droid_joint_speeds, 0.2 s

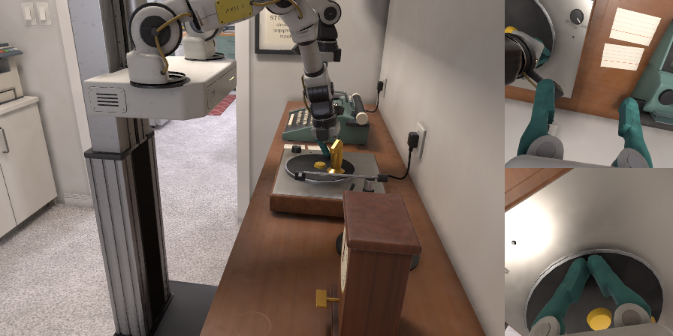R joints -21 66 22 89 119 -22 8, 446 113 86, 22 13 -97, 95 -26 18, 0. L joints 2 20 -5 120 3 40 -9, 413 222 271, 0 0 -100, 0 100 0, 72. Torso joints 772. Camera 404 -990 502, -16 90 -40, 99 17 0

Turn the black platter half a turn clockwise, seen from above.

[0.12, 0.05, 0.07, -0.09, 0.03, -0.05, -0.16, 1.00, 0.00, 0.00, 0.00, 0.01, 0.00, 0.00, 0.00, 0.00, 0.000]
